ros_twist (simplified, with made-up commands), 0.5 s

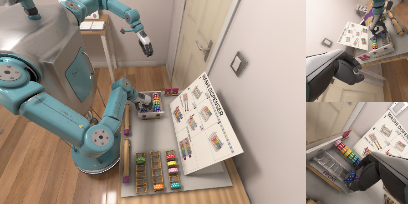R 431 -33 72, 0 0 -100, 99 12 0, 31, tips 15 15 124, 15 78 125, 6 44 74. L 430 294 215, 17 2 -99, -66 75 -10, 16, tips 16 -31 124, 23 -62 125, 6 -62 125. Base. Camera 470 -543 760, 1 63 -78, 100 2 4

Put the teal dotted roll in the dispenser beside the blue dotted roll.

right_twist: {linear: {x: 0.075, y: -0.183, z: 0.029}, angular: {x: 0.00, y: 0.00, z: 0.00}}
right_gripper: {position: 0.031}
right_thumb: {thumb_x: 0.000, thumb_y: 0.000, thumb_z: 0.000}
right_index: {index_x: 0.000, index_y: 0.000, index_z: 0.000}
right_middle: {middle_x: 0.000, middle_y: 0.000, middle_z: 0.000}
left_twist: {linear: {x: 0.000, y: 0.000, z: 0.000}, angular: {x: 0.00, y: 0.00, z: 0.00}}
left_gripper: {position: 0.016}
left_thumb: {thumb_x: 0.000, thumb_y: 0.000, thumb_z: 0.000}
left_index: {index_x: 0.000, index_y: 0.000, index_z: 0.000}
left_middle: {middle_x: 0.000, middle_y: 0.000, middle_z: 0.000}
cmd_vel: {linear: {x: 0.000, y: 0.000}, angular: {z: 0.000}}
